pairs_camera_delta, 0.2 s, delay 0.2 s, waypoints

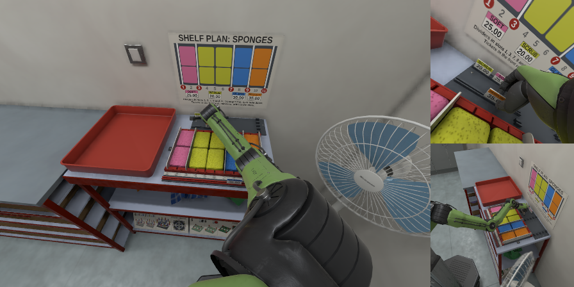R -18 -108 914, 4 53 85, 9 -85 52, 13, tips 15 33 124, 24 61 125, 7 61 125, -10 40 66. Base. Head -49 46. Camera 617, 0 -70 -72

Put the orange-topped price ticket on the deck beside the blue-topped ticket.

position x=+0 y=+1 z=+1 rotation rx=+0.1 ry=+0.2 rz=+0.0 grip=-6 thumb thumb_x=+0 thumb_y=+5 thumb_z=+0 index index_x=+0 index_y=-4 index_z=+0 middle middle_x=+0 middle_y=-5 middle_z=+0 ring ring_x=+0 ring_y=+0 ring_z=+0 | base forward=+0 left=+0 turn_left=+0.0 | head pan=+0.1 tilt=+0.0
